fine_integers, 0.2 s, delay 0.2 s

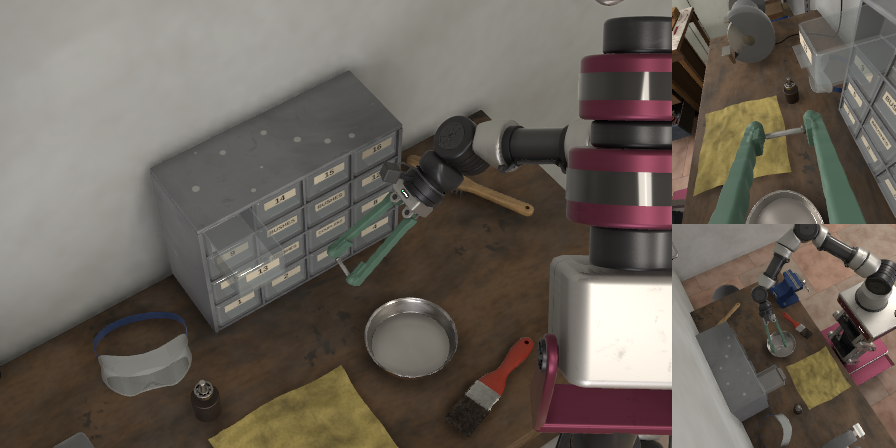R 575 6 266, 6 79 -61, 100 -8 0, 45. Camera -264 580 1702, 51 -33 -80, -56 -83 -1
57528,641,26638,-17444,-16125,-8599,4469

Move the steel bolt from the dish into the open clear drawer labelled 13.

62634,6396,32774,-17043,-16517,-8322,4152
